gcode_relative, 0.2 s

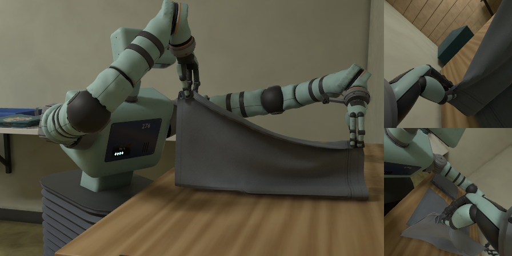R 429 -18 256, 0 0 -100, -34 94 0, 0, tips 11 35 104, 18 46 105, 4 48 105. L 751 242 138, 14 -19 -97, -57 79 -23, 1, tips 12 -28 104, 18 -43 106, 3 -41 106. Base. Camera 1259 -774 325, -73 67 -14, 68 73 0

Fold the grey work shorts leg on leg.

T1 G91 G1 X1.2 Y-1.4 Z1.0 A0.1 B0.0 C-0.5 S0.0
T2 G91 G1 X0.7 Y-0.7 Z0.6 A-0.2 B-0.2 C0.0 S0.0
